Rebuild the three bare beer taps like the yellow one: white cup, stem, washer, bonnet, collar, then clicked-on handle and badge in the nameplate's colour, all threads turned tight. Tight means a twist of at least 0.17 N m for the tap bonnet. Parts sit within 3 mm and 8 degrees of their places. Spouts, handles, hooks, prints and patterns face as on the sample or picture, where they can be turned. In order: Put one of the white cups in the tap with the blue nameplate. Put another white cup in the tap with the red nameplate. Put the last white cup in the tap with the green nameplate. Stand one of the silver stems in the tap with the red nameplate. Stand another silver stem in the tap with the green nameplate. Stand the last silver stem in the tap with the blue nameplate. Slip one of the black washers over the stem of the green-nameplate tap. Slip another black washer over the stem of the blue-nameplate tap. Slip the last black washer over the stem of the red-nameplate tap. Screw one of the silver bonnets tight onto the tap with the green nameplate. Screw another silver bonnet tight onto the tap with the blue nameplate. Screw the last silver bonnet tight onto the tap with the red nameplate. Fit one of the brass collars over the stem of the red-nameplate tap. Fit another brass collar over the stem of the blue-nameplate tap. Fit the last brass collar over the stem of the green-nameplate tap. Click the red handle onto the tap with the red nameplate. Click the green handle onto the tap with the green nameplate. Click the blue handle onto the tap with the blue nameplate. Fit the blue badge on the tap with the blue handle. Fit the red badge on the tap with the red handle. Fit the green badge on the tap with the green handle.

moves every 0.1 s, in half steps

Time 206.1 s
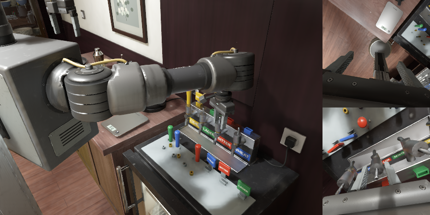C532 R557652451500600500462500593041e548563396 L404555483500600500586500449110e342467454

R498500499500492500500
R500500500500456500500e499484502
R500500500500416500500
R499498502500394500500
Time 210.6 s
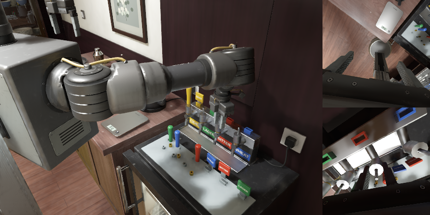C532 R557652452500600500529500404032e548560396 L404555483500600500586500449110e342467454

R500498500500608500500e501500503
R500498500500610500500e498498499
R500498500500610500500e499496502
R501498498500602500500
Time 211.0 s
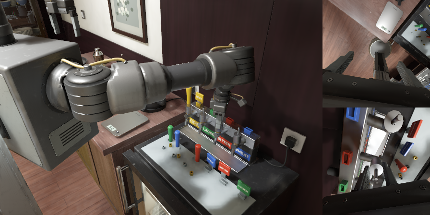C532 R557652452500600500452500412032e547560396 L404555483500600500586500449110e342467454

R501498498500578500500e501504498
R501498498500554500500e500494500
R501498498500540500500
R501498498500536500500e499490502
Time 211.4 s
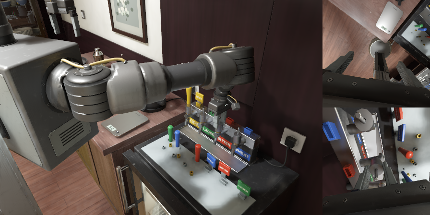C532 R557652452500600500418500442032e548560396 L404555483500600500586500449110e342467454

R501498498500534500500
R501498498500540500500
R501498498500564500500e502500501
R501498498500590500500
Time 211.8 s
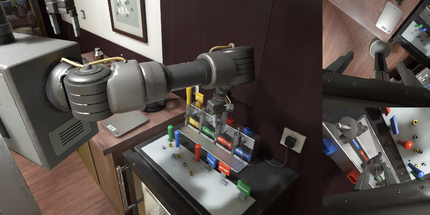C532 R557652452500600500404500473032e547560396 L404555483500600500586500449110e342467455

R501498498500606500500e500498500
R501498498502610501500
R500498500502608501500e501494498
R500498500500608500500
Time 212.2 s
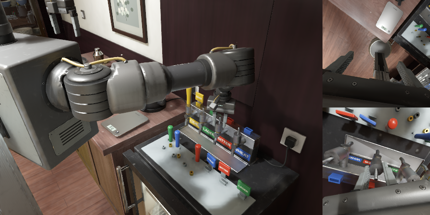C532 R557652452500600500412500547032e548560396 L404555483500600500586500449110e342467455

R500498500502610501500e503502499
R501498498502602501500
R501498498502564501500
R501498498502526501500
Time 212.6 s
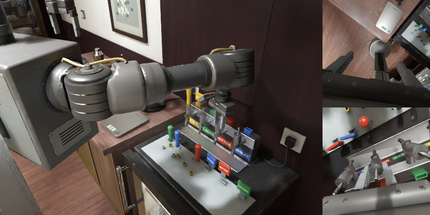C532 R557652452500600500460500592032e548562396 L404555483500600500586500449110e342467455

hold
hold
R500498500500498500510
R500498500500498500509
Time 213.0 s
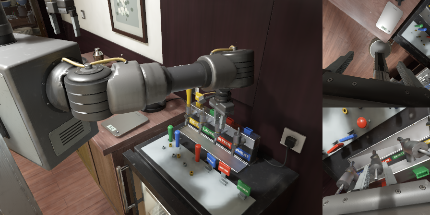C532 R557652452500600500462500593034e547562396 L404555483500600500586500449110e342467455

hold
hold
R500500500502492501500
R500500500502456501500
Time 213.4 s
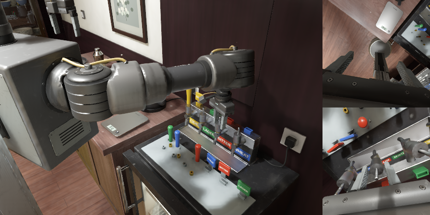C532 R557652451500600500460500592041e548562396 L404555483500600500586500449110e342467455

R500500500500418500500
R500498500500396500500
R500498500500392500500e498476508
R499498502501390498500
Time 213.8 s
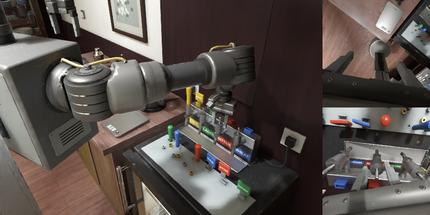C532 R557652452500600500412499547041e547559396 L404555483500600500586500449110e342467455

R497500501501390498500
R498500499500390500500
R501500498500390500500
R500500500500392500500e498476508
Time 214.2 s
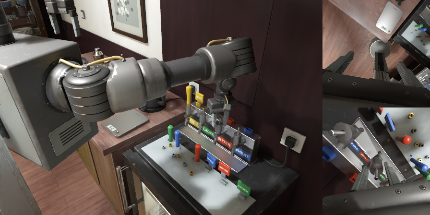C532 R557652452500600500405500470041e547555397 L404555483500600500586500449110e342467455

R500500500500392500500
R500498500501392498500e498488503
R500498500501392498500e502502497
R500500500501392498500
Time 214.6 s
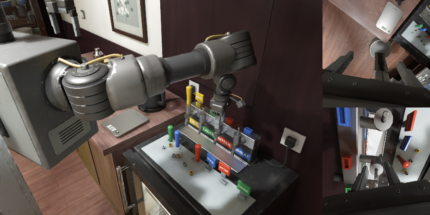C532 R557652452500600500453500412041e546552398 L404555483500600500586500449110e342466455

R501502498500392500500e500502500
R500498500500392500500
R500500500500392500500e499502502
R499498502501390498500e501502498
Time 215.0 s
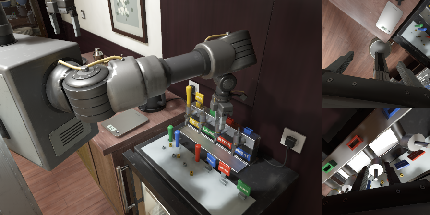C532 R557652452500600500529500404041e546552399 L404555483500600500586500449110e342467454

R498500499501390498500e502504497
R500500500500392500500 Le500500500
R501500498500392500500e500498500
R500502500500390500500e501508498
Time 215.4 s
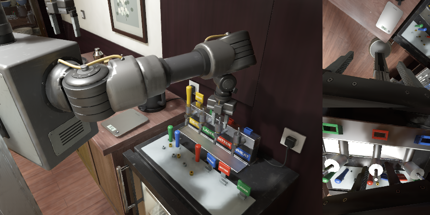C532 R557652451500600500588500453041e546553399 L404555483500600500586500449110e342467455

R499496502500390500500
R498500499500390500500e499500502
R500498500501398498500
R501500498500436500500
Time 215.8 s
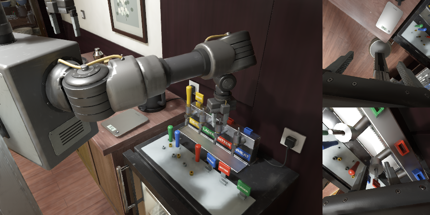C532 R557652452500600500596500528041e546552399 L404555483500600500586500449110e342467455

R500500500500474500500
hold
hold
R500500500500502500487
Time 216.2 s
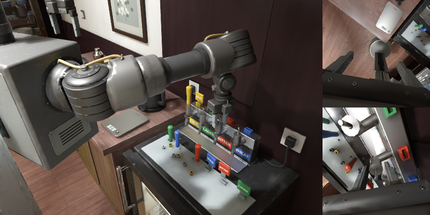C532 R557652452500600500592500538041e546552399 L404555483500600500586500449110e342467455

hold
hold
hold
hold
R500500500500508500500
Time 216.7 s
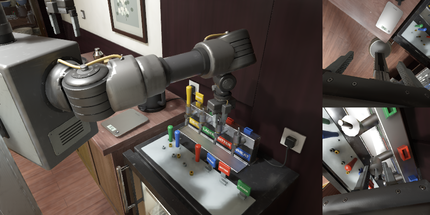C532 R557652452500600500592500538032e546552399 L404555483500600500586500449110e342467455

R500500500500540500500
R500500500500576500500
R500500500500594500500
R500500500500594500500
